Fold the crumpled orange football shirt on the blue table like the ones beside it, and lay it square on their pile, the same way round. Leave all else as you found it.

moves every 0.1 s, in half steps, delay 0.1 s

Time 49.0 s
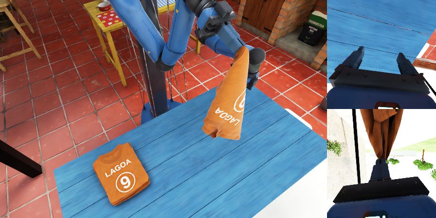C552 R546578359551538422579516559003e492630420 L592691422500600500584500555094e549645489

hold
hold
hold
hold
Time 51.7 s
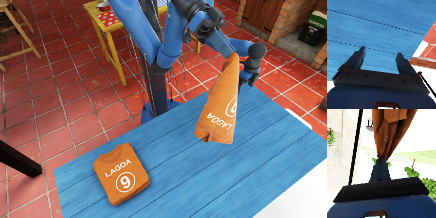C552 R539580356551539423566540564003e487632418 L595689427502600498584500555087e548646492

R477506491489490520500 L510492515
R477506491489490520500 L509492516499500498500
R477506491487490521500 L509490516499500498500
R477506491487490521500 L510492515497500499496
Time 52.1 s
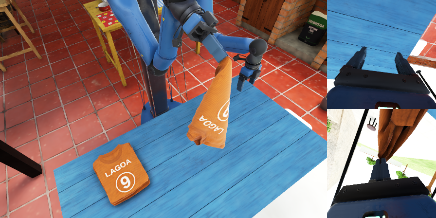C552 R534582354551540424553555565003e484633416 L597687430503600496584500555082e548646494

R479506490489488520500 L510492515496500498500
R479506490489488520500 L510492515498500497497
R476506490489490520500 L511490517
R476506490489490520500 L510492518499500498500
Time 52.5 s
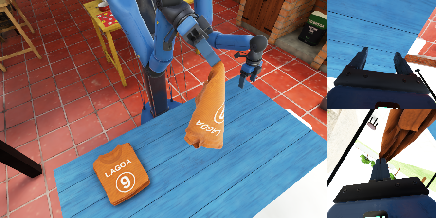C552 R530583352552541425538568563003e480634415 L599685433504600493584500555075e547647496

R479508490487490521500 L509492516497500499500
R477508491487490521500 L510492515497500499495
R477506491489490520500 L510490515499500498500
R477506491489490520500 L509492516498500497500
